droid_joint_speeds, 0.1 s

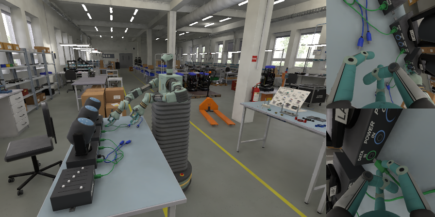R joints 67 -4 -89 64 50 -82 -75, 660 91 895, 67 2 -74, -75 5 -67, 23, tips 0 29 102, 14 3 150, -14 4 150. L joints 89 82 -103 132 63 -68 -96, 473 383 1019, 65 0 -76, 76 0 65, 36, tips 0 -28 102, 22 -12 147, -21 -13 147. Torso joints 438. Base. Camera 582 1650 1505, -27 -92 -29, -96 28 1

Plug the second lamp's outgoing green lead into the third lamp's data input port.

[0.00, 0.00, 0.00, 0.00, 0.00, 0.00, -0.01, 0.95, 0.000, 0.000, 0.000, 0.000, 0.000, 0.000, 0.000, 0.000, 0.000, 0.00, 0.00, 0.00, -0.01, 0.00, 0.01, -0.01, 0.75, 0.000, 0.000, 0.000, 0.000, 0.000, 0.000, 0.000, 0.000, 0.000, 0.000, 0.000, 0.000, 0.00]
